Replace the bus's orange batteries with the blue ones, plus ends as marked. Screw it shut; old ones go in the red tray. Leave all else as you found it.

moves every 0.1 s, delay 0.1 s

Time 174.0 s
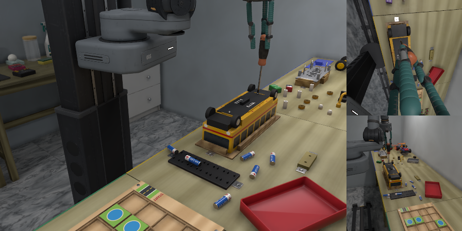C525 R573544485512599504597487520038e519442460

R503505495500443500500
R503505496500453500500
R503504498500466500500
R501501500499483500500
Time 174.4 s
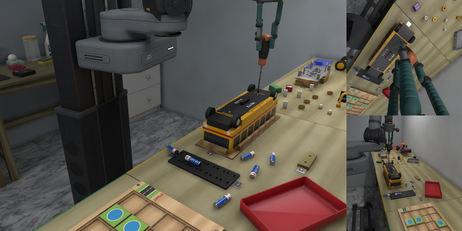C525 R574544484507599511562487577038e522443456

R500497501499499500500
R499495501499513500500
R498494501500525500500
R497497503500540500500
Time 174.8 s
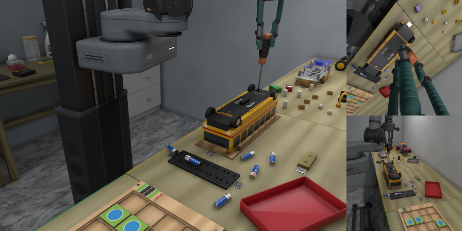C525 R574543484508599509569488571038e521443456

R498499505499552500500
R499500505499557500500
R500500506500558500500
R500500505500559500500
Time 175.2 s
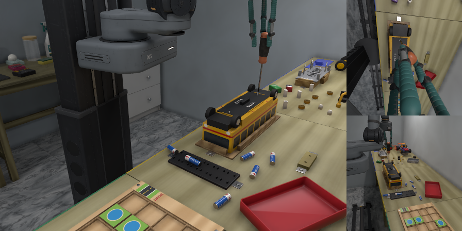C525 R573542486512599502599488504038e519442460

R501499505499558500500
R503500505499558499500
R504500504499558499500
R505500503500559499500
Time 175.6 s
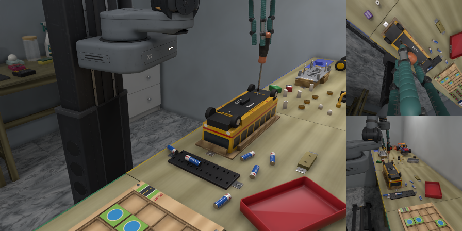C525 R574542488509599491568487428038e522442467

R505500502500559499500
R505500501500558499500
R505500500500557499500
R505500499500558499500
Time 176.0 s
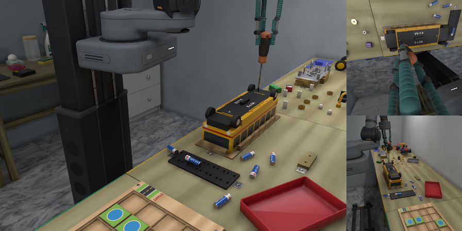C525 R576542489500599488488488402038e528444473

R505500498499558500500
R504500497499558500500e513506496
R504500496499557499500
R502500494500557499500
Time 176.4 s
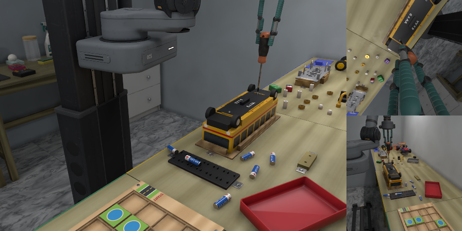C525 R579542487490599493412487454038e535447473

R501500494500558499500
R500500495499558500500
R499500495499556500500
R499499496500546500500
